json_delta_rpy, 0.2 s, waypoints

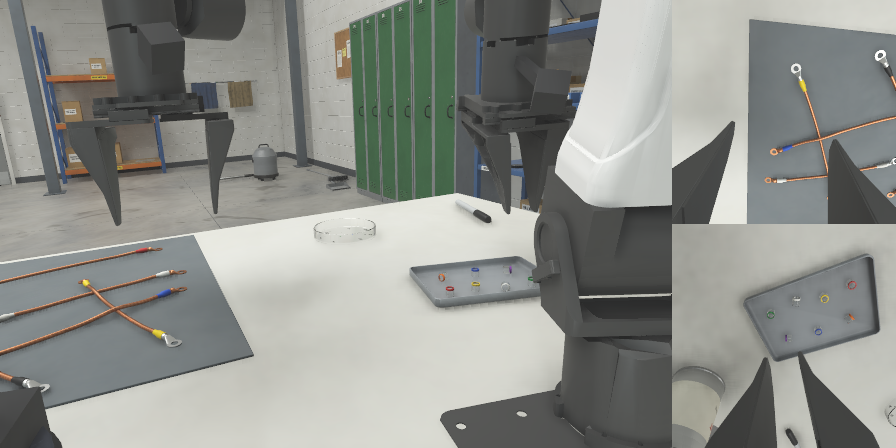R 255 -359 939, 13 -6 -99, 23 97 -3, 23. L 269 -35 964, -2 -1 -100, -8 100 -1, 75. Camera -141 -97 1042, 95 -19 -26, -21 -98 -6

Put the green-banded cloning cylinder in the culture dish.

{"right": {"position": {"x": -1.9, "y": -3.9, "z": -18.9}, "rotation": {"roll": -0.8, "pitch": -4.1, "yaw": -6.3}, "grip": 0.25}}
